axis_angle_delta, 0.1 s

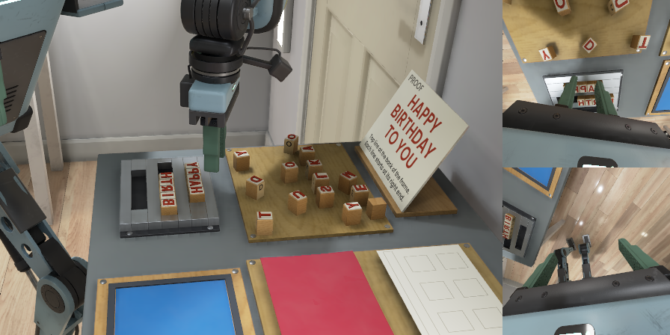R 387 -193 194, 0 0 -100, 0 -100 0, 110. L 483 125 64, 0 0 -100, 46 -89 0, 32. Base. Camera 963 -470 493, -50 71 -51, 81 59 4

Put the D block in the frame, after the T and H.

right position: 0.0 0.0 0.1; rotation: -0.02 -1.00 0.02 0.1
left position: 2.2 1.2 -0.2; rotation: 0.00 0.00 1.00 25.0
base: 0.0 0.0 0.0
